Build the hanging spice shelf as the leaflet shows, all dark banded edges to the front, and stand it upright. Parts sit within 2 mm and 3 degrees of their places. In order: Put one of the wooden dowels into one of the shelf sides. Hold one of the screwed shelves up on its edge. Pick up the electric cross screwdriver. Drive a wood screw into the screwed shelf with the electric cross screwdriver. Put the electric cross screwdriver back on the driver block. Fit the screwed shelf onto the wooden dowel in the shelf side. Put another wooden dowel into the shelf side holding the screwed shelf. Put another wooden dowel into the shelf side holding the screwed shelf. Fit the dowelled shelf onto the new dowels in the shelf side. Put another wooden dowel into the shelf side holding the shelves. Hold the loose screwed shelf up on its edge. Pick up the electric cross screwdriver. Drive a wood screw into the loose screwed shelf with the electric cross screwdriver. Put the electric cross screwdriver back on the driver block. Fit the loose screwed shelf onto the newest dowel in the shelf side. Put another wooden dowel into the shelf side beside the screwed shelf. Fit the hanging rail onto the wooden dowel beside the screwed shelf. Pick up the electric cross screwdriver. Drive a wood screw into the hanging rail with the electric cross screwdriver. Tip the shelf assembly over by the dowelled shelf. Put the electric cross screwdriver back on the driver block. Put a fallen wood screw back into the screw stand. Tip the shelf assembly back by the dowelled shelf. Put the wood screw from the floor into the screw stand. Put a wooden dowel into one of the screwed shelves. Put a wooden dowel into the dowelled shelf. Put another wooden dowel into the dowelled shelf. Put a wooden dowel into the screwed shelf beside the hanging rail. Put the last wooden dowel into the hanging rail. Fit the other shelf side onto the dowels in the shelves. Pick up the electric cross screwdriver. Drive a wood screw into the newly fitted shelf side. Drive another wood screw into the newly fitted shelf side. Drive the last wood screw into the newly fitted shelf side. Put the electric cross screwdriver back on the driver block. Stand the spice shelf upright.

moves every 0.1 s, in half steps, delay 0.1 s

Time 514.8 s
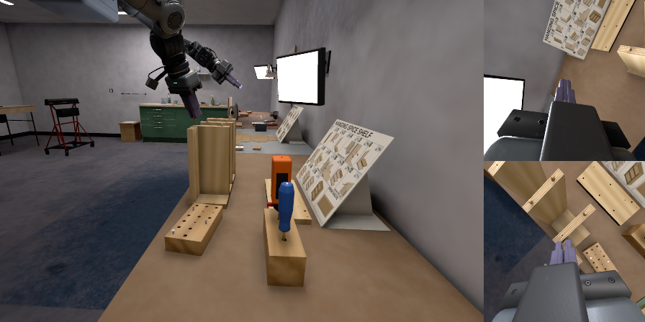C517 R464522439525591534581500441006e420442346 L497498529577558473437576482000e397434606

hold
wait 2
R497504501
R496508500
R496506500
hold
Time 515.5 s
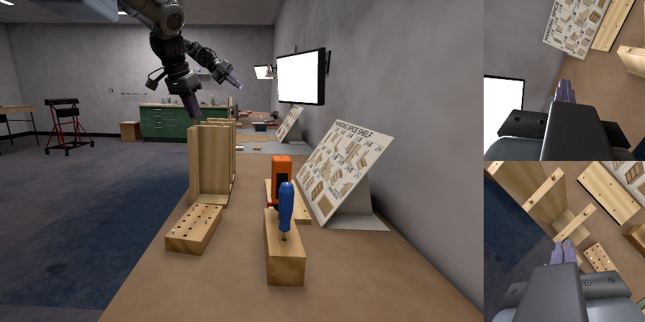C517 R463523439525591534581500441006e419443346 L497498529577558473437576482000e396434606

hold
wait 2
R500504500
R500510500
R500512500
R500510500
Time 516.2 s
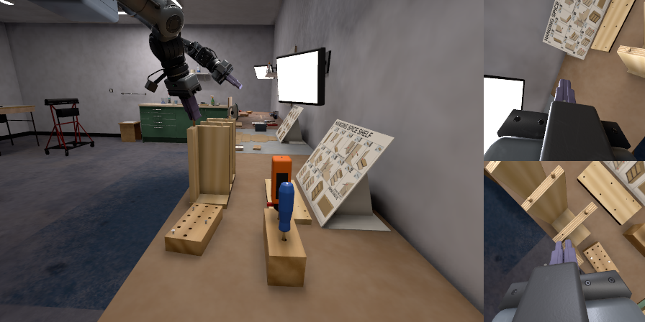C517 R463524439525591534581500441006e419443347 L497498529577558473437576482000e397434606

R500512500
R503514504
R504516506
R504518506
hold
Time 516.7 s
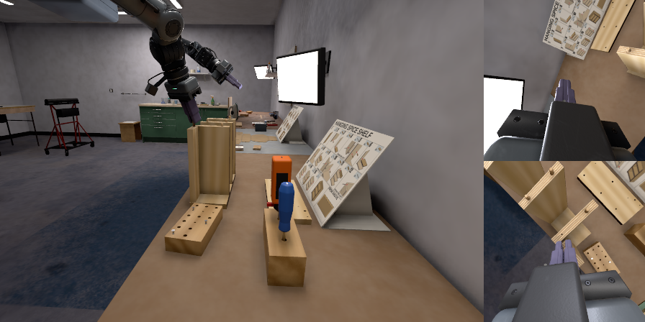C517 R463526439525591534581500441006e419444347 L497498529577558473437576482000e396434606

hold
hold
R502510505
hold
hold
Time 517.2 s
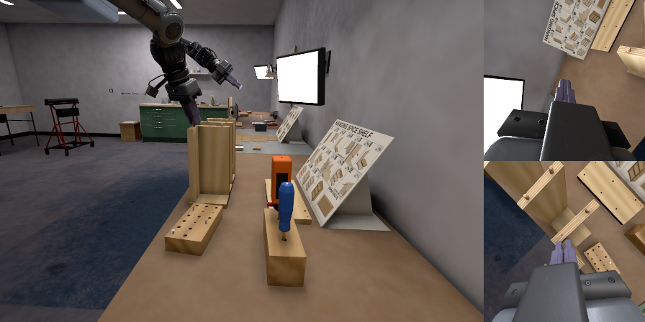C517 R463528439525591534581500441006e419445347 L497498529577558473437576482000e397434606

R501500503
R500496500500500500514
hold
hold
R501496498
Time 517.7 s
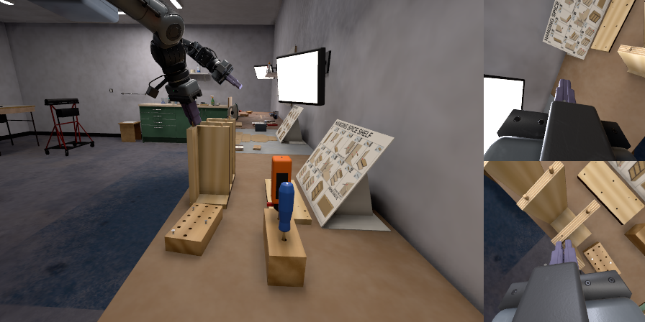C517 R463528439525591534581500441006e419445347 L497498529577558473437576482000e396434606

hold
hold
R497498501
R500482500
R503468499
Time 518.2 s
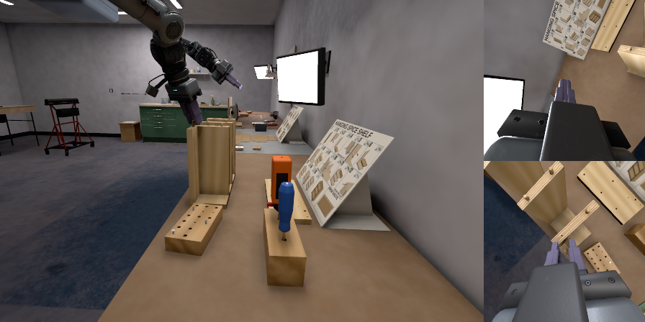C517 R463526439525591534581500441020e419444347 L497498529577558473437576482000e396434606

R512478493
R519498487
R516510490502500501500
R506516496
R500518500
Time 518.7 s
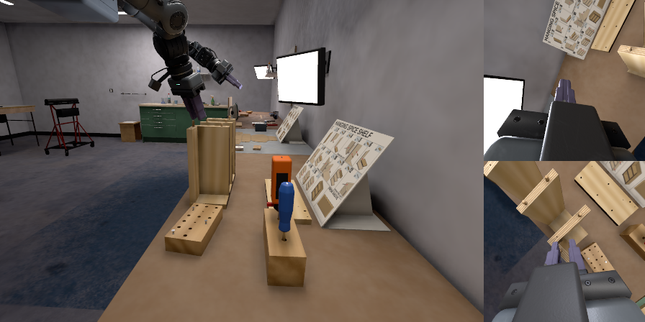C517 R467524437525591535581501441020e419443346 L497498529577558473437576482000e397434606

R499524502
R499532502498500499500
R499536502
R500538504
R500540504
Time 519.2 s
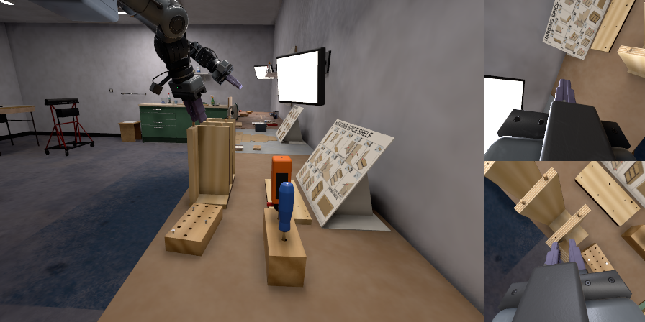C517 R467525437524590535581501441020e419443347 L497498529577557473437576482000e397434606

R500538504
hold
hold
R502500501501504498480 L481534502500492509500
R510470498505510498500 L463570503502484519500
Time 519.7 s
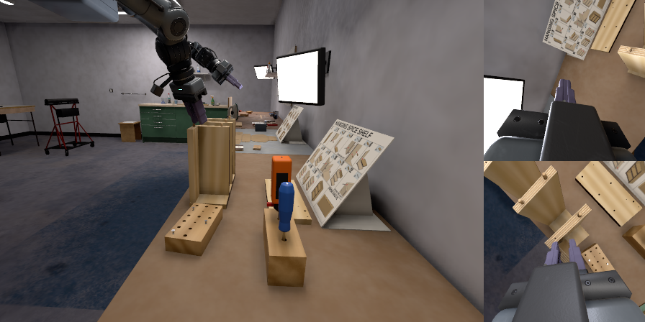C517 R467526437523591536581502441020e419444346 L497499529577558473437575482000e397435605

R521462497510520493500 L455584497503482521500
R528476493512528493500 L461576497502484519500
R524492496513532495500 L475548502501490512500
R529492496516532494500 L492516503
R530492497516530494500
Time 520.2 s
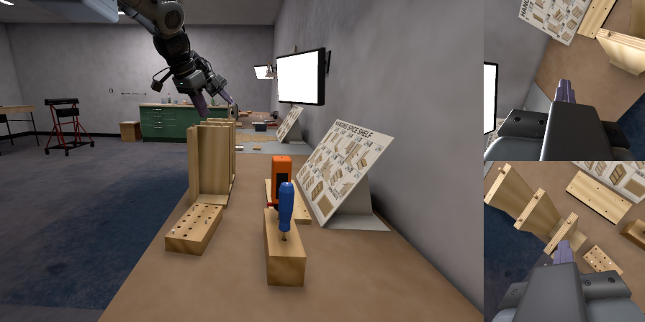C517 R473520436535586538566506425000e415442343 L487516529570570484429566474000e397441602

R528494493513530495500e488498492
R528494493513532495500
R528494493516532494500
R527494495516532494500
R528492493513532495500
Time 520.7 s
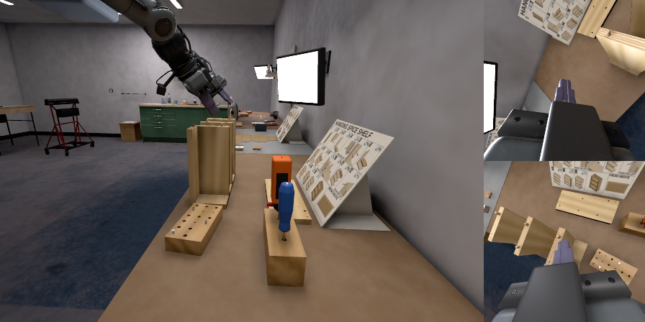C517 R481518434551578537541516410000e411444342 L487516529570570484429566474000e397441602

R529492494515530496500 L500500500
R528494493516530494500
R528494493514532493500
R525494494513530495500
R516496494508518497500
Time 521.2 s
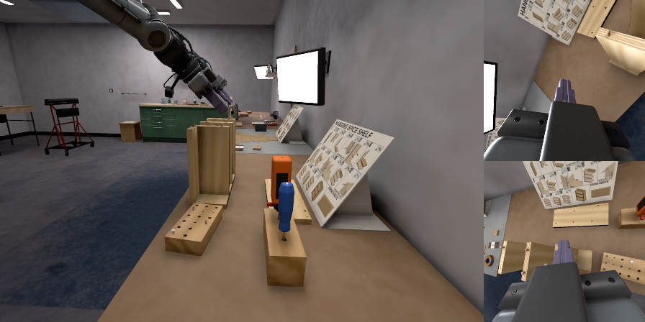C517 R488516433564571530514527405000e409448344 L487516529570570484429566474000e397441602

hold
hold
hold
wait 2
L499500502
hold
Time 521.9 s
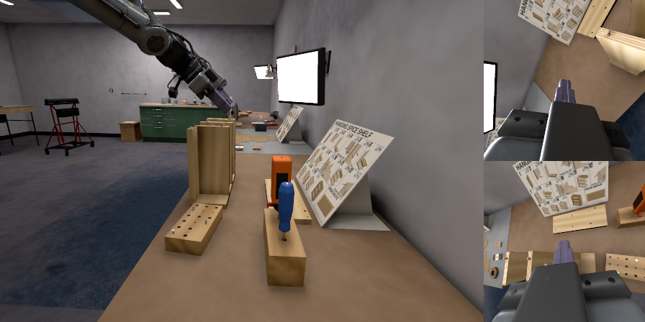C517 R490516432566570528510529405000e409448344 L487516529570570484429566474000e397441602

hold
hold
Re512490499
R501500503e523478498
Re528474498
Re528472498
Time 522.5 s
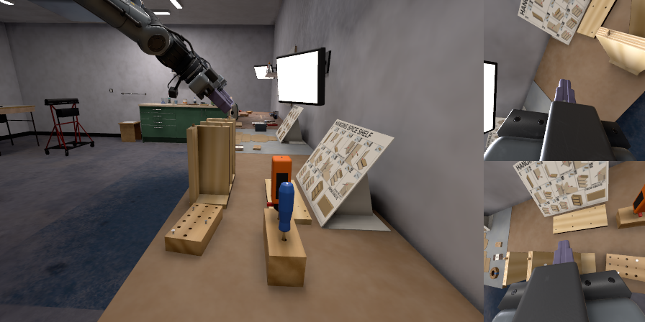C517 R490516432566569528510529405000e413444343 L487516529570569484429566474000e397441602

Re528472498 L500500500
Re527472499
Re526472501
Re525472503
Re523474502
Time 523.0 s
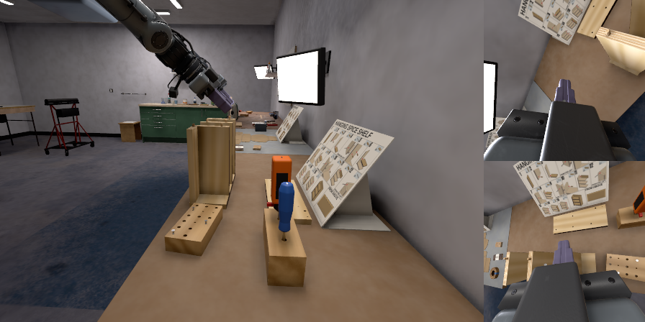C517 R490516432566569528510529405000e420437343 L487516529570569484429566474000e397440602

hold
hold
hold
hold
hold
B504497500
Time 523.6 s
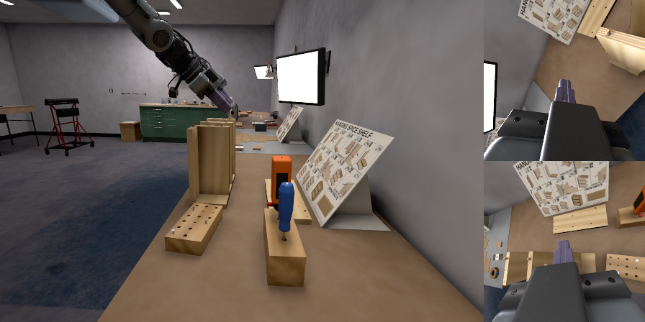C517 R490516432566570528510530405000e422435344 L487516529570570484429566474000e397441602

B510492501
R504498497 B516487502
B522481502
B528476502
B533472503
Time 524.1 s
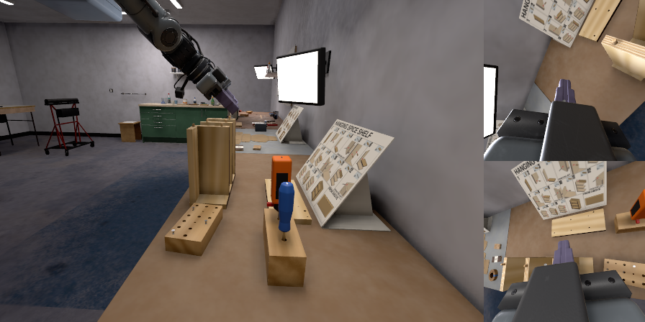C517 R498516427566570529510530405000e433435337 L495516524570570484429566474000e407441595

B538468503
B542464503
B545461504
B548459504
B551458504
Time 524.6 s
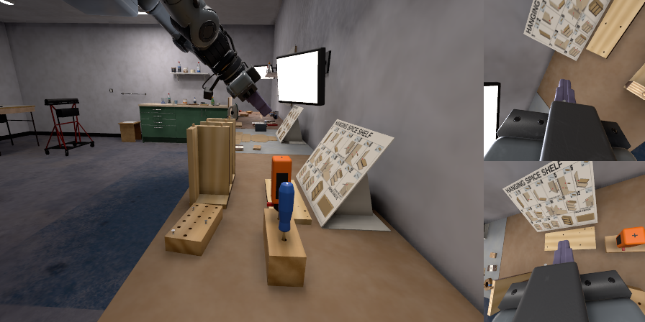C517 R523516411566569529511529405000e460435320 L519516508570569485429566473000e430441578

B552457505
B553455505
B553455504
B552456504
B550458504
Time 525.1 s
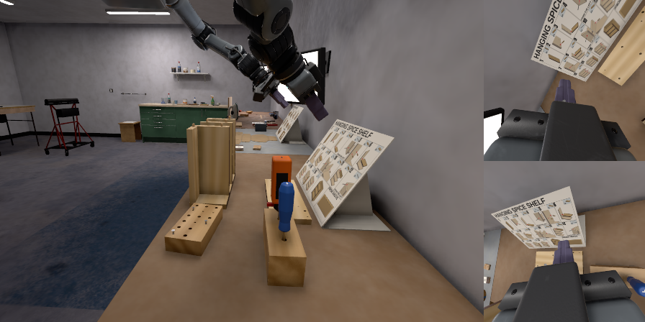C517 R556516392565569530513529405000e494435300 L550516489571569486430566472000e460441557

B548459504
B545462504
B541465504
B537469503
B532473503
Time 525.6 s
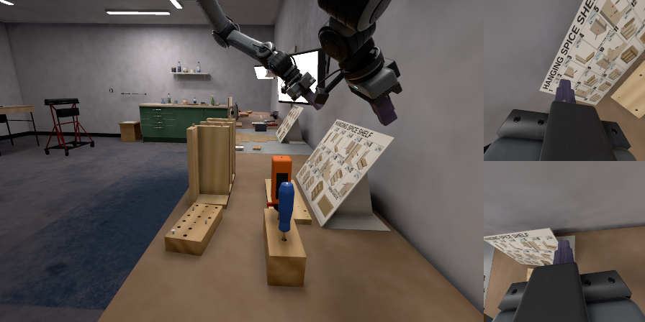C517 R584516377565569532514529406000e522435283 L576516473571569487430566471000e485441541

B527477502
B521482502
B515487501
B509493501
hold
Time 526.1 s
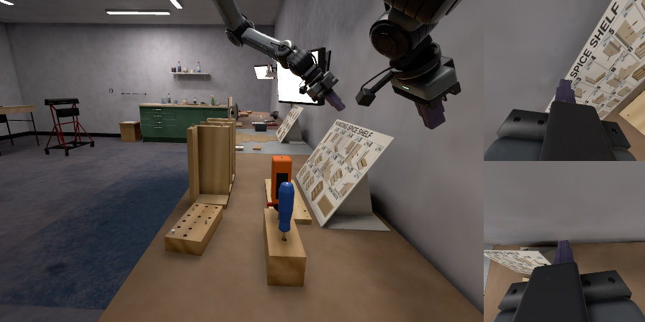C517 R597516369564570532515529406000e535435276 L590516465571569488431566470000e495441533

hold
hold
hold
L474532485500502504500
L447566473499504511500
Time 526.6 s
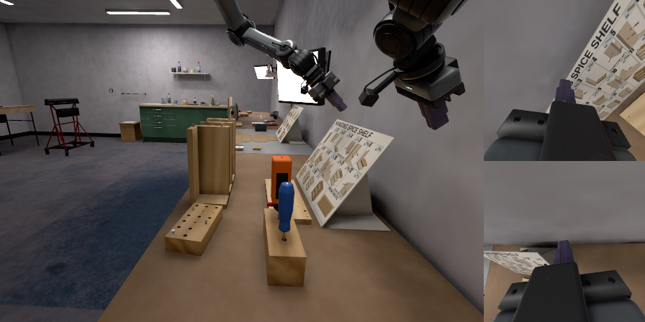C517 R598516369564570532515529406000e535435277 L589516465571570488430566471000e495442533

L435580465500504513500
L436576468500502513500
L436576468500504513500
L436576468500504513500
L438576467501504512500e502532477
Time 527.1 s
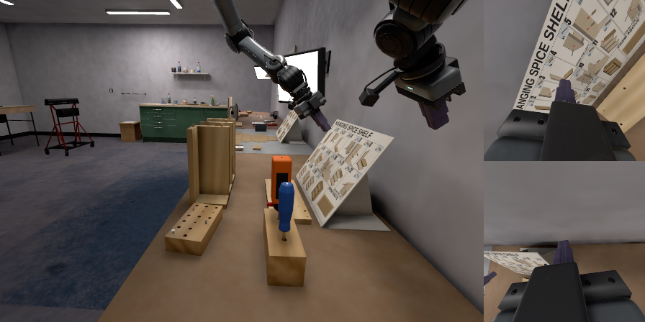C517 R598516369564570532515529406000e535435277 L572538456561578485422556473000e493451528

L437576466501504512500
L437576468500504513500
L436576468500504513500
L436574468500504513500
L437576466499502513500
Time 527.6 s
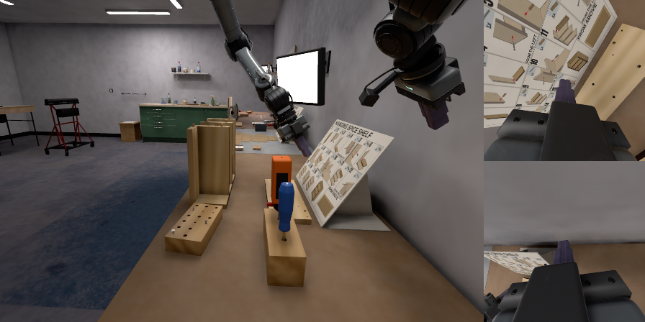C517 R598516369564570532515529406000e535435277 L554559447550585484414546477000e492461520

L446574470499502511500e501534465
L452572475500504509500
L467568485501502507500
L478564490
L491538496499500502500
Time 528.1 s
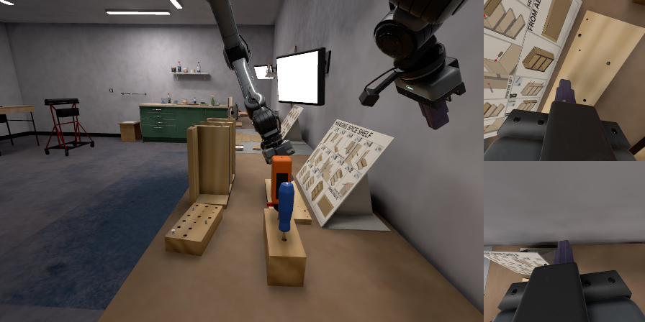C517 R598516369564570532515529406000e535435277 L541579441543589483410539479000e492470510

hold
L501500503
hold
hold
hold
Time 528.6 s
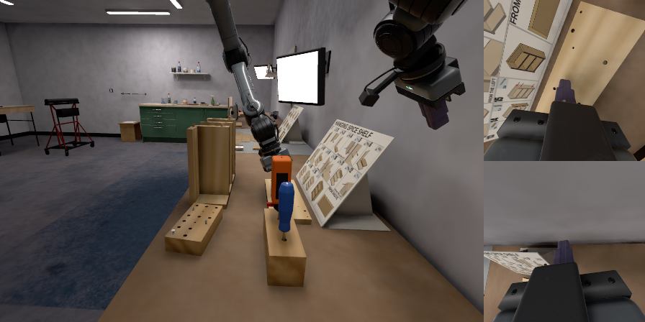C517 R598516369564570532515529406000e535435277 L541582440542589483410538479000e492470510

hold
L500510500
L497522501502500501500
L496526498
L498522499
L499516502
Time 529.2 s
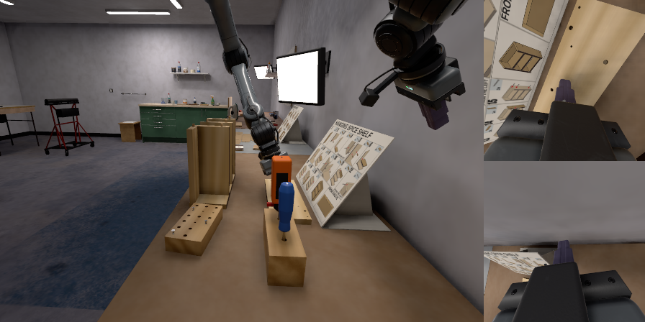C517 R598516369564570532515529406000e535435277 L540587440542589483410538479000e492473506

L500510500
L500508500
L499508502
L499510515
L500510529
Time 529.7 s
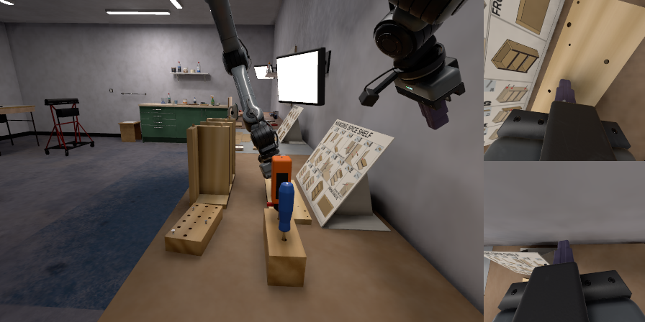C517 R598516369564570532515529406000e535435277 L540588441542589483410538479000e491473506

L501510545502500501500
L499510544
L498510543
L498506546e503486517
L497494534
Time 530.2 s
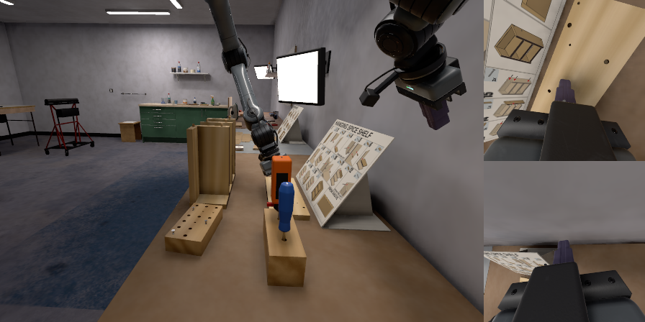C517 R598516369564570532515529406000e535435277 L541588449542589482410538479000e491470511

L499480515
L500470500
L500468500
L500480500
hold
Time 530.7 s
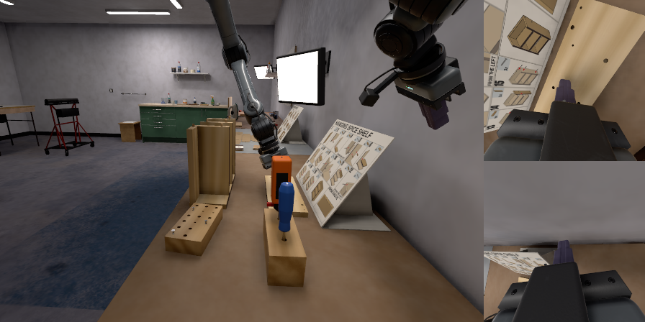C517 R598516369564570532515530406000e535435277 L541582452542589483410538479000e490466516

hold
hold
hold
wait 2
R475534521498504508500 L511496543499502506500
R450568541496508518500 L524490586499504511500
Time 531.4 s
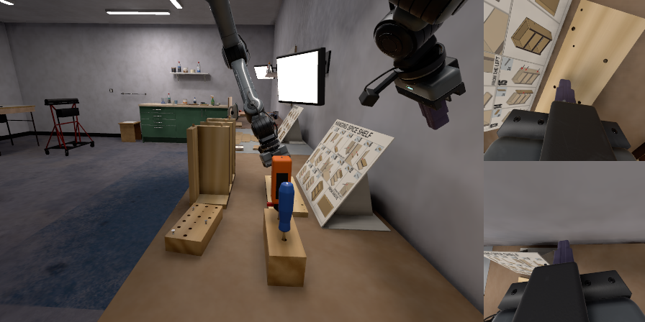C517 R596519370563571531513529405000e535437278 L541582454540590482409536479000e490465517

R441578556494508522500 L530486611500502513500
R440576547492508521500e520550556 L527488603499502515500
R439578544495510520500e515552558 L528490599500504513500
R440578549495510520500e507558561 L529488602500504513500
R440578549494508522500e500560562 L525492598500502513500
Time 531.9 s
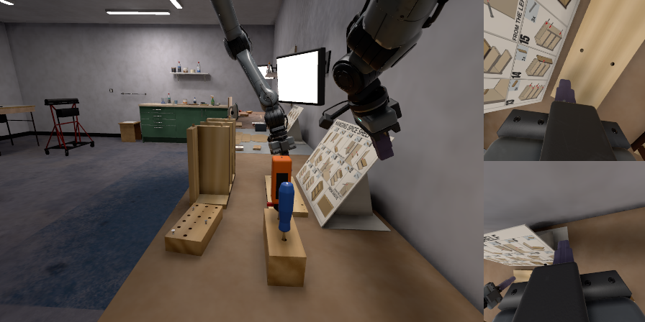C517 R579541384550584522500526403000e540452293 L550579483528594482405525482000e493454526

R440576547494508522500e494558564 L523500592500502513500
R439576546494510522500e486558567 L520522571501502512500
R440576547494510522500e481556568 L514538546501502507500
R439576544494508522500e478554571 L506530520
R439576546495508520500e473550571
